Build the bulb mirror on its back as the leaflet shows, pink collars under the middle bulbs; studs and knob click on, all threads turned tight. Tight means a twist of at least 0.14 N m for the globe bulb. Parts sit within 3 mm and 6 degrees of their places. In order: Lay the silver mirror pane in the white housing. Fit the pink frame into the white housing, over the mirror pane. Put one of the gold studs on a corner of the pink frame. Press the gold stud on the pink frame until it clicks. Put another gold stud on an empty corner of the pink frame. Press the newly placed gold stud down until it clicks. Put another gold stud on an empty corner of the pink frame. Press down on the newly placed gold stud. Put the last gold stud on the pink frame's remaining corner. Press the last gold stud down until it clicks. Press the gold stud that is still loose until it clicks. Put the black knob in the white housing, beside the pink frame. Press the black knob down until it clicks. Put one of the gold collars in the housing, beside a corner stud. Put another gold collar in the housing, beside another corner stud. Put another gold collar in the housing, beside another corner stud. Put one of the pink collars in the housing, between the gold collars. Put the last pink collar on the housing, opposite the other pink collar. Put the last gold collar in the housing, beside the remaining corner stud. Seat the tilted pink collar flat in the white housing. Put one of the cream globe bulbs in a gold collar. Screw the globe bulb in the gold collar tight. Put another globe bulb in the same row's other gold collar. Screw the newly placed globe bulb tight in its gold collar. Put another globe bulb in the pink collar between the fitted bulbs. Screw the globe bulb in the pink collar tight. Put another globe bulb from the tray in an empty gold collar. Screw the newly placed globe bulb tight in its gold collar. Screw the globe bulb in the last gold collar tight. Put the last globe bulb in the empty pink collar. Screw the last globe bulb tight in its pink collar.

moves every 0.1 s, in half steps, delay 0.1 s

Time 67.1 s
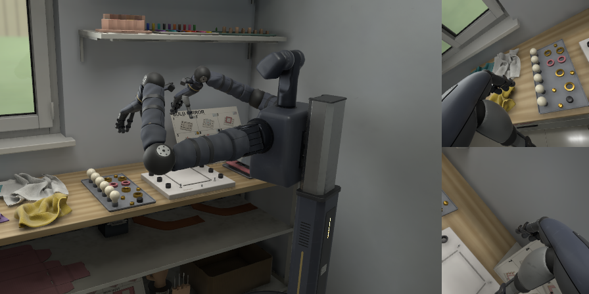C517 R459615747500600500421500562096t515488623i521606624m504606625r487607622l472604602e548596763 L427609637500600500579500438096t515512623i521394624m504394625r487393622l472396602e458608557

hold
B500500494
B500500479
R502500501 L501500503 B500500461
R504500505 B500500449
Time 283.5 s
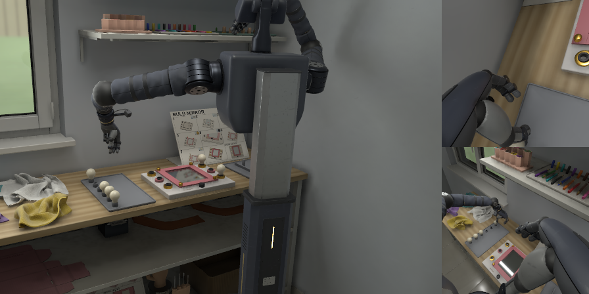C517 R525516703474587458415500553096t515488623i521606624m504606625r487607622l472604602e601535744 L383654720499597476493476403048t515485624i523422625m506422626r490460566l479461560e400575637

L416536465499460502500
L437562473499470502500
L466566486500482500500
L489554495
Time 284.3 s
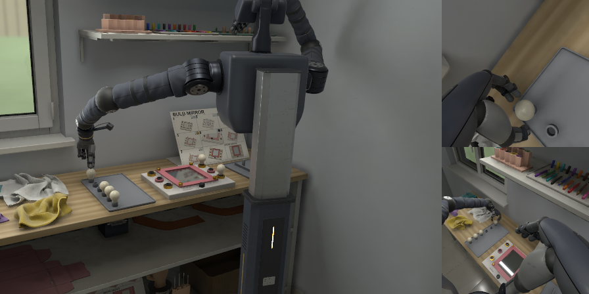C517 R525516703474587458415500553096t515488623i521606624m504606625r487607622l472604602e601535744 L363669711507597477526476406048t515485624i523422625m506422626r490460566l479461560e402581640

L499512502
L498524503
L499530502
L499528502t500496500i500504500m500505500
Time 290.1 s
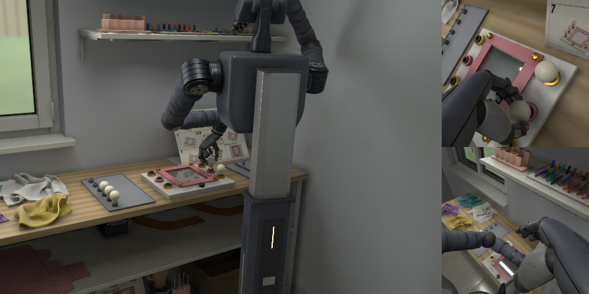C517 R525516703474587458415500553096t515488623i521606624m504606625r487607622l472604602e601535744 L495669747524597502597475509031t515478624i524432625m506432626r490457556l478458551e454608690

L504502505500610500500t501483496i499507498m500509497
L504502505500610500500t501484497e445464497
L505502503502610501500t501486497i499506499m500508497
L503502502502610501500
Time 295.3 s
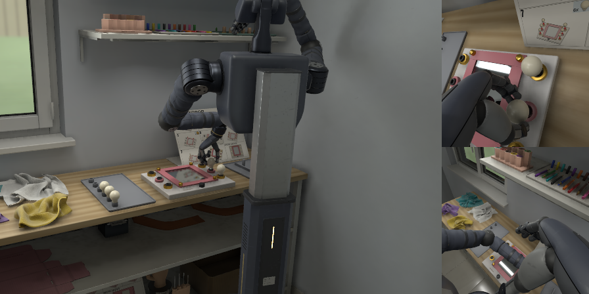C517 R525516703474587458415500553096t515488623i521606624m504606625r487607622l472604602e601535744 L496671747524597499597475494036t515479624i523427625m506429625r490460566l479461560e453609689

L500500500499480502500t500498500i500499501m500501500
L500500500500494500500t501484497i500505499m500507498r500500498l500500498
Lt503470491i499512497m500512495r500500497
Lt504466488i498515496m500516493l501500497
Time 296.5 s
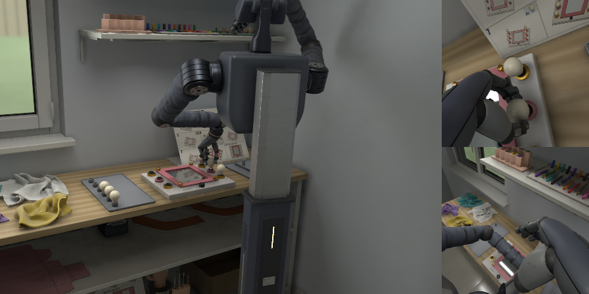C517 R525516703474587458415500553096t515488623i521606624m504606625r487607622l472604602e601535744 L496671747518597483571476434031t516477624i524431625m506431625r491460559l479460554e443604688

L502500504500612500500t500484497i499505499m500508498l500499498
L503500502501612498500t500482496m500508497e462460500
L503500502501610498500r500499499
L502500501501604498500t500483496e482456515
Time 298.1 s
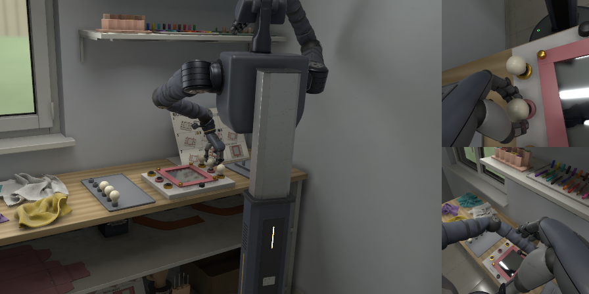C517 R525516703474587458415500553096t515488623i521606624m504606625r487607622l472604602e601535744 L496671747481597515423475559031t516476624i524431625m506430625r490457556l478458551e445588700

L498502499500610500500t499486496i499505498m500508497
L498502499499610502500t499489498i499505499m500507498e543486522
L497500501499598502500t499493499i500503500m500504499
L500500500497564501500t500498500i500500501m500501500
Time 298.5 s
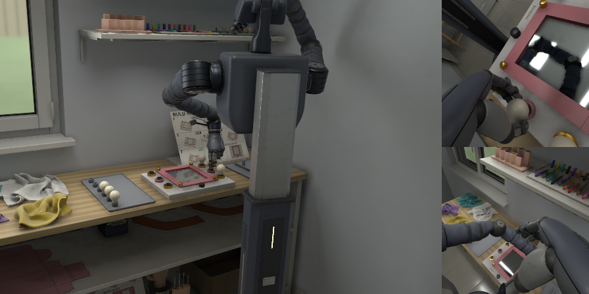C517 R525516703474587458415500553096t515488623i521606624m504606625r487607622l472604602e601535744 L496671747498597525492475597031t515477624i524431625m506430625r490457556l478458551e454585705

L500500500498512499500t500501500i500499500m500499500
L503500499500450500500t500502500i500497500m500497500
L504502500500406500500t500503500i500496500m500496500e480510487
L504502500500392500500t500504500i500495500m500496500r500501501l500501501
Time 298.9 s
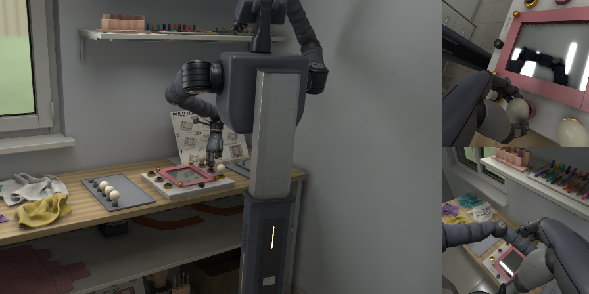C517 R525516703474587458415500553096t515488623i521606624m504606625r487607622l472604602e601535744 L496671747501597524503476597035t515478625i524429626m506428626r490457556l478458551e455585706

L503500502500390500500i500497500r500501502
L503498502500390500500r500502506l501502505e450508474
L502498501500390500500r500501504l501501504
L501498503500390500500l501502504e447498472
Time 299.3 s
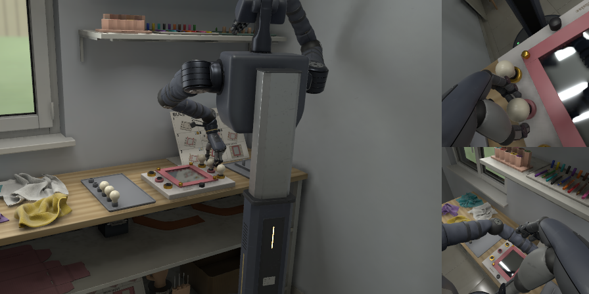C517 R525516703474587458415500553096t515488623i521606624m504606625r487607622l472604602e601535744 L496672747482597517430476568042t515482625i524424626m506424626r490459559l478460553e447588701

L501500503501392498500r500502503l501501503
L501500503501398498500r500502503
L501500503500404500500r500501503l500500502e466486484
L501500503500410500500
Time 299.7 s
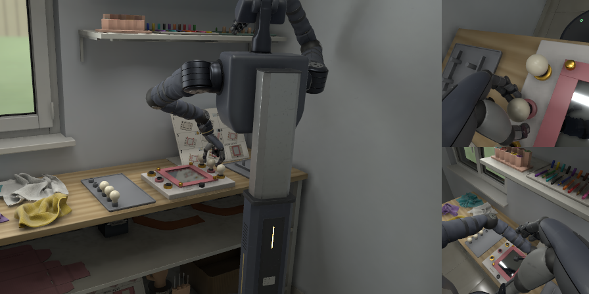C517 R525516703474587458415500553096t515488623i521606624m504606625r487607622l472604602e601535744 L496671747476597499403476496043t515482625i524424626m506424626r490461563l479462558e437587695

L501498503500412500500r500499501l500500501e477498484
L499500502500414500500r500499501l500499501
L497500501500412500500r500499501
L497500501500410500500
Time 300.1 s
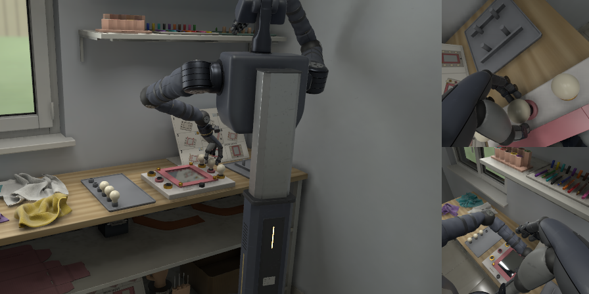C517 R525516703474587458415500553096t515488623i521606624m504606625r487607622l472604602e601535744 L496671747481597484426476437043t515482625i524424626m506424626r490460565l479461559e432586692

L497500501500406500500r500500501
L496500502500398500500
L496500502500392500500e522536495
L497500501500390500500
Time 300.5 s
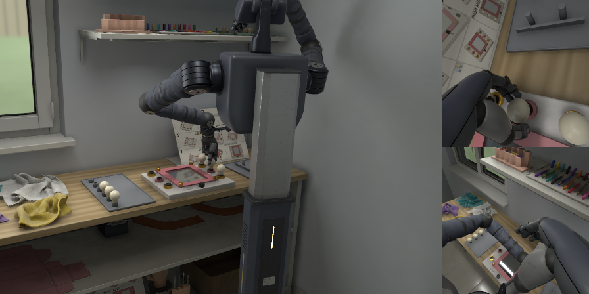C517 R525516703474587458415500553096t515488623i521606624m504606625r487607622l472604602e601535744 L496671747497597476486475404043t515482625i524424626m506424626r490460566l479461560e432593689

L498500499502390501500
L497502498499390502500e547536508
L498502496499390502500
L499500494499390502500t500497500i500504500m500503500
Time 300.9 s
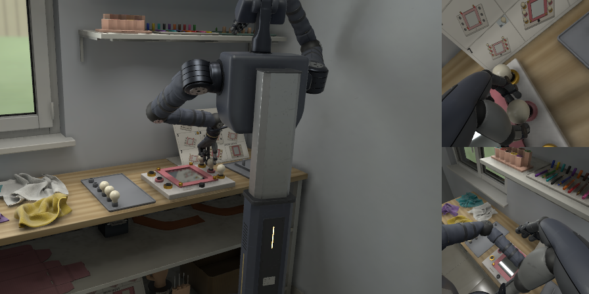C517 R525516703474587458415500553096t515488623i521606624m504606625r487607622l472604602e601535744 L496671748516597482562476425043t515482625i524424626m506424626r490460566l479461560e440601689

L500500496500390500500t500495500i500507500m500506500e559530508
L500502496500392500500t500495500
L500502496497420501500t500499500m500504500
L499500497497456501500t500493499i499504499m500503499r500500499
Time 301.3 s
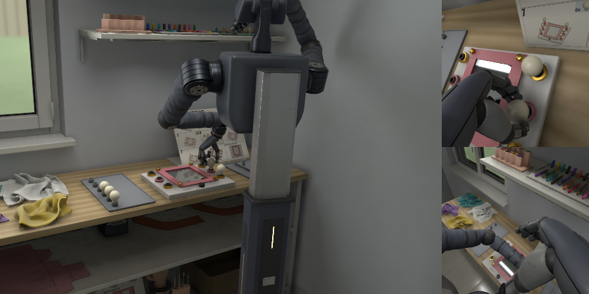C517 R525516703474587458415500553096t515488623i521606624m504606625r487607622l472604602e601535744 L496671747524597500597476495034t515479625i524430626m506429626r490460566l479461560e452608690

L500500500500480500500t502483496i499508498m500507497r500500497l500500497
Lt503476493i498511496m500510495l501500497
Lt503480494i499509497m500509496r500500497
Lt502480495i499511497m500510497r500500497l501499498
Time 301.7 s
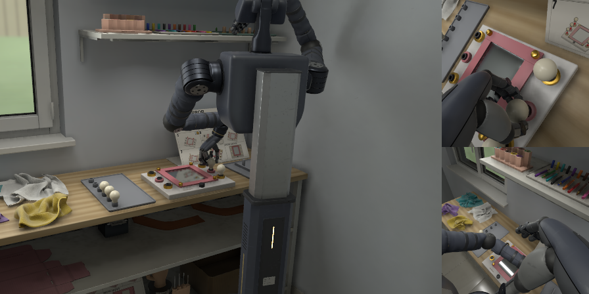C517 R525516703474587458415500553096t515488623i521606624m504606625r487607622l472604602e601535744 L496672747524597504596476516031t514477624i524432625m506431625r490460564l479461558e456610690

L498498499500504500500t503478494i498512497m500511497r500500497l500500498
L499498502500538500500t503477494i498512497r500500497l500500498e477486503
L500498504500582500500t502478495i498511498m500510497r500500497l500500498
L500498504500604500500t501481495i499510498m500509497l500499498
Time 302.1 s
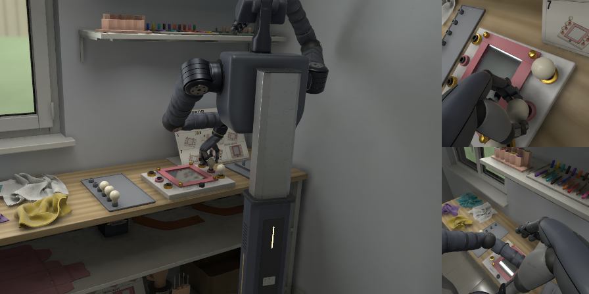C517 R525516703474587458415500553096t515488623i521606624m504606625r487607622l472604602e601535744 L496672747524597501597476505030t515477624i524432625m506431625r490460560l479460555e454609690

L500500504500610500500t501483496i499509498m500508497r500499498l500499498e441466497
L502500504500610500500t501487497i499507498m500506498r500499498l500499498
L502500504500610500500t501490498i499505499m500504499
L502500504501610498500t501492498i499504499m500503499r499499499l500499499e450460493
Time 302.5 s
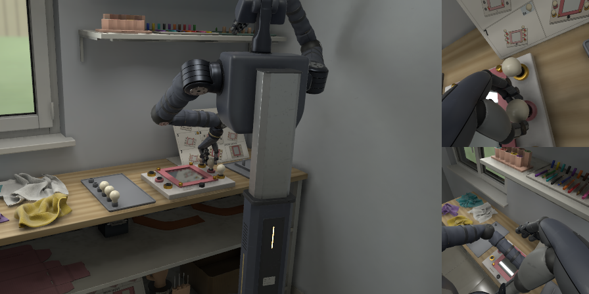C517 R525516703474587458415500553096t515488623i521606624m504606625r487607622l472604602e601535744 L496672747517597483570476433031t515477624i524432625m506431625r491459558l479459552e443602690

L503500502501610498500i499503499r499498499
L504500500500610500500t500490498i499504499
L504500500500610500500t500486498i499506499m500505499e472458507
L503500499501602498500t500481496i499509498m500508498
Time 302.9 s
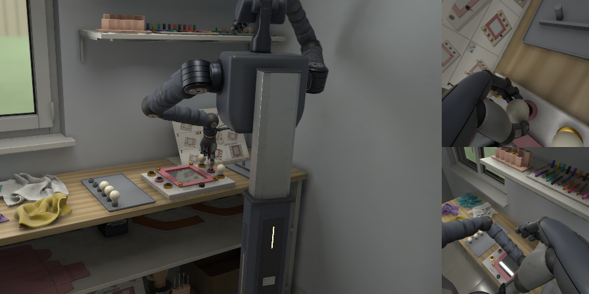C517 R525516703474587458415500553096t515488623i521606624m504606625r487607622l472604602e601535744 L496672747498597475497475403032t516478624i524432625m506431625r490458556l478458551e434594689

L503498499499592497500t500479495i499510498m500508497e495454520
L502500501498588499500t500483496i499508498m500507498
L502500501500586500500t499487497i499507498m500506498
L501500498501584498500t499490498i499505499m500504499
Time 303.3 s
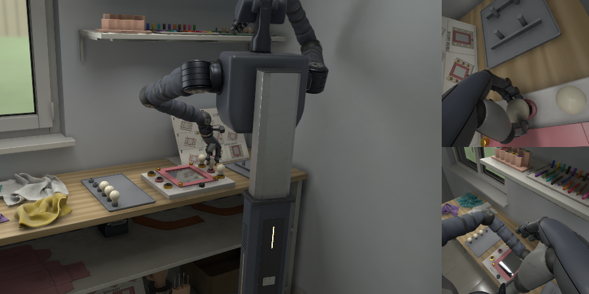C517 R525516703474587458415500553096t515488623i521606624m504606625r487607622l472604602e601535744 L496672747482597482433475430030t516477624i524432626m506431625r490458556l478458551e432585693

L500500500499586497500t498491498i499504499m500503499
L500500500498590499500t498492499
L501500498500594500500
L501500498500602500500i499506499e540508522
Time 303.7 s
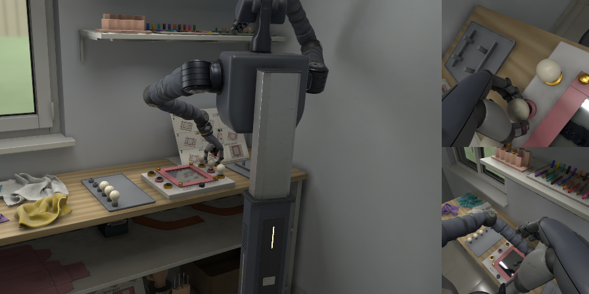C517 R525516703474587458415500553096t515488623i521606624m504606625r487607622l472604602e601535744 L496672747476597495406476478031t516477624i524431626m506431626r490458556l478458551e436586695

L499500497497608501500t498492498
L498500499497610501500t498493498i499505499
L498500499498610499500t498494499i499504499m500503499r500500501l500501501e555496529
L498500499498610499500i499505499m500504499r500500502
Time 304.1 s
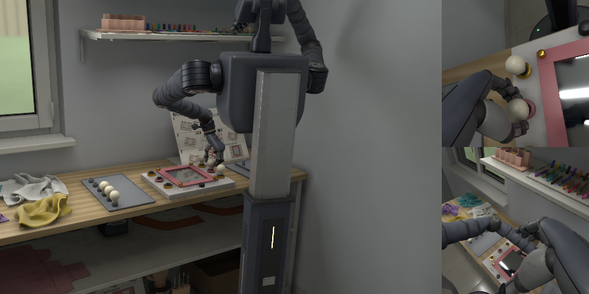C517 R525516703474587458415500553096t515488623i521606624m504606625r487607622l472604602e601535744 L496672747481597515423475559032t516477624i524431626m506430626r490458556l478458551e445587700

L498500499499612502500t499490498i499507498m500506498r500500501
L498500499499612502500r500500499l501500500e543488522
L499500502499596502500t500494499i499504499m500504499r500500499
L500500500499562502500t500499500i500500501m500500501l500499500
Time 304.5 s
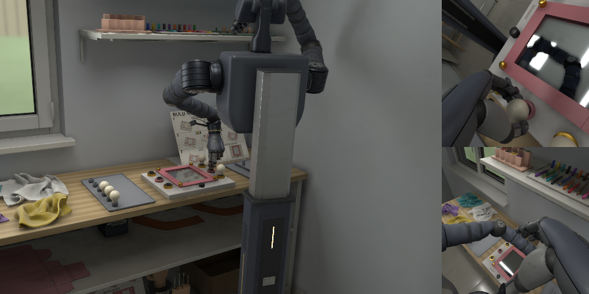C517 R525516703474587458415500553096t515488623i521606624m504606625r487607622l472604602e601535744 L496672747499597525493475597031t515477624i524432625m506430625r490458557l478459552e455585705

L502498501499514502500t500501500i500498500m500498500r500500501l499500500
L503500499500452500500t500503500i500497500m500497500
L506500499500408500500t500504500i500496500m500496500e479510489
L504500500498392499500t500504500i500495500m500496500r500500501l501500501
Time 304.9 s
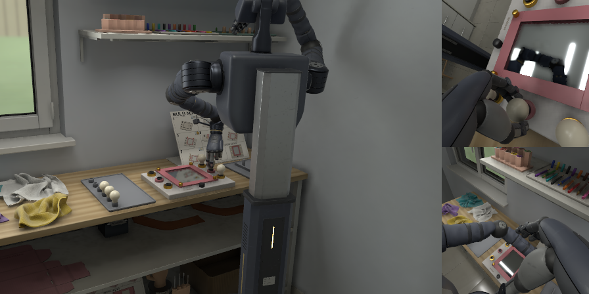C517 R525516703474587458415500553096t515488623i521606624m504606625r487607622l472604602e601535744 L496672747501597525503475597035t515479625i524429626m506428626r490458558l477459552e456585706

L503500502500390500500r500502503l501500503e457508478
L502500501500390500500t500501500i499498500r500502504l501502505
L503500502500390500500m500500499r500502504l500501503e448502473
L502500501500390500500i500501500r500501503
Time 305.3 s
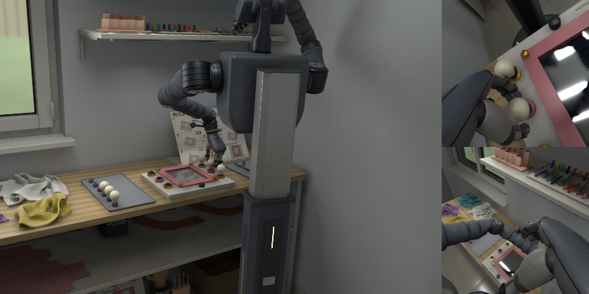C517 R525516703474587458415500553096t515488623i521606624m504606625r487607622l472604602e601535744 L496672747482597517431475568043t515482625i524424626m506424626r490460561l478460555e448587702

L501500503501392498500r500500502l501500502e448492473
L501500503501398498500r500500502l501500502
L501498503500402500500r500500502
L500500500500408500500l500500501
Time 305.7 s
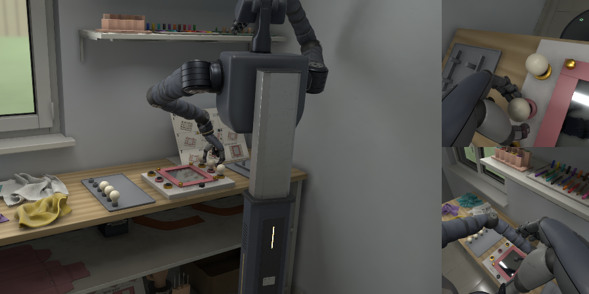C517 R525516703474587458415500553096t515488623i521606624m504606625r487607622l472604602e601535744 L496672748476597502403476505043t515482625i524425626m506424625r490460564l478460557e437586696

L499500502501410498500r500499501l500500501e475514475
L498500503500410500500
L499500502500412500500
L499498502500410500500l501501501
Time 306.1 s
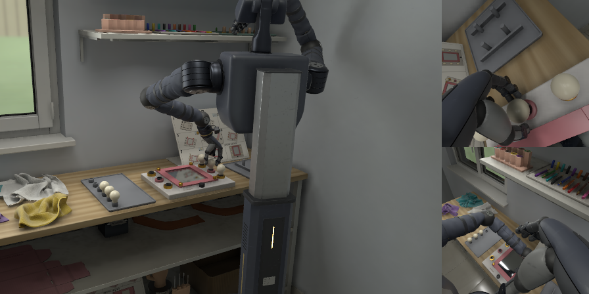C517 R525516703474587458415500553096t515488623i521606624m504606625r487607622l472604602e601535744 L496672747481597486422476442043t515482625i524425626m506424625r490460565l478460559e432587692

L497500501500404500500
L496500502500398500500
L496500502500394500500
L496500500500390500500
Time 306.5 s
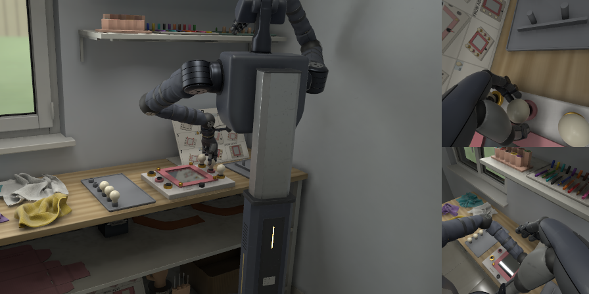C517 R525516703474587458415500553096t515488623i521606624m504606625r487607622l472604602e601535744 L496672747497597476488476404043t515482625i524425626m506424625r490459566l479461560e433594688

L497500498500388500500e542538505
L497502498499390502500
L499502497499390502500
L500500496499390502500t500496500i500505500m500503501e560532509
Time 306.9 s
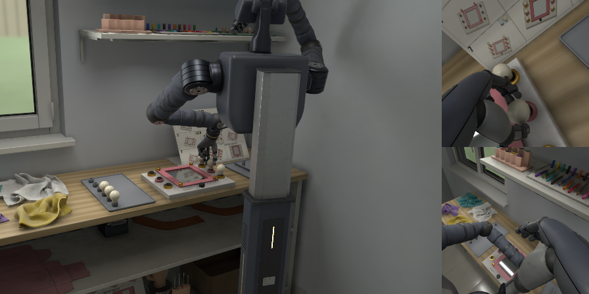C517 R525516703474587458415500553096t515488623i521606624m504606625r487607622l472604602e601535744 L496672748516597482563476426043t515482625i524425626m506424625r490459566l479461560e441603688

L499500494499390502500t500494500i500506500m500504501
L500500496500394500500m500505500
L500502496498422499500i499502499m500501499e542518505
L499502497497458501500t501489497i499505498m500504498r500500498l500500498
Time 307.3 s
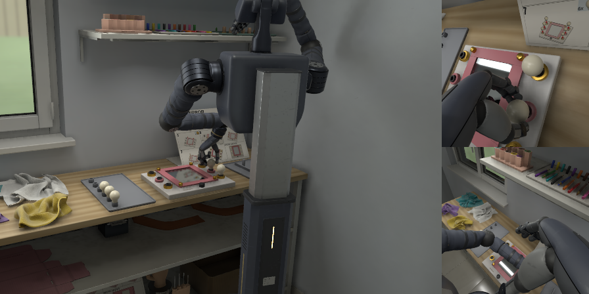C517 R525516703474587458415500553096t515488623i521606624m504606625r487607622l472604602e601535744 L496672747524597500597476497035t514479625i524430626m506428626r490459566l479461560e454610689

L500500500499484502500t502482495i499509497m500507497r500500497l500500497
L500500500500496500500t503482495l501500497
Lt503484496r500500497l501499497
Lr500500497
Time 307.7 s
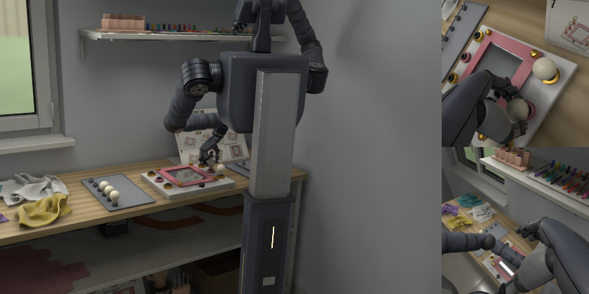C517 R525516703474587458415500553096t515488623i521606624m504606625r487607622l472604602e601535744 L496672747524597504596476516031t514476624i524431625m506429624r490460563l479461557e457611690

L498500499500506500500l500500498
L499500502500542500500r500500497l500500498
L498500503500584500500l500500498
L500500504502606501500r500499497l500499498e442470499
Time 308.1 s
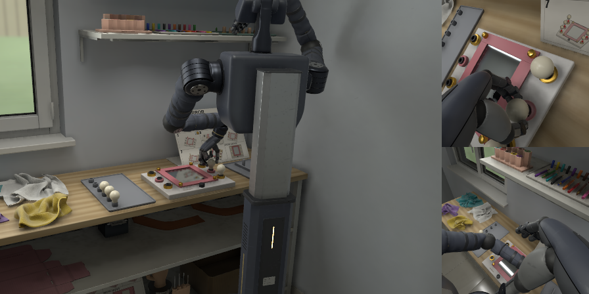C517 R525516703474587458415500553096t515488623i521606624m504606625r487607622l472604602e601535744 L496672747524597500597476503031t515476624i524431625m506430624r490460560l479461554e455610689

L500500504502610501500t502481495i498509498m499507498l500499498
L500500504500610500500t502479494i498510498m499508498
L501500506500610500500t502476493i498512497m500509497r499499499l500499499e445462494
L502500504500612500500l500499499
